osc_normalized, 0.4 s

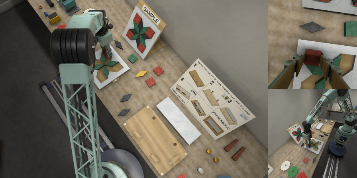R 699 -505 58, 0 0 -100, -100 1 0, 53. Base. Camera 23 -239 1272, 27 -19 -94, -61 -79 -1

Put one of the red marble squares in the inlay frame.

[0.006, -0.002, -0.061, 0.000, 0.000, 0.000, 0.50, 0.000, 0.000, 0.000]
